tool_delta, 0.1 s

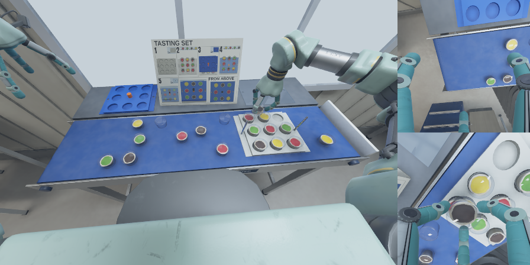R 270 417 436, 0 100 0, 29 0 -96, 48, tips 0 -33 146, 28 16 146, -28 16 146. L -495 237 383, 0 100 0, 89 0 47, 142, tips 0 82 147, 71 -41 147, -71 -41 147. Base. Camera 507, 0 81 58, 100 0 0

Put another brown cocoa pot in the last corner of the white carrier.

R571517502500500500485t500513496i484491494m515491494 L500500500 B500500500
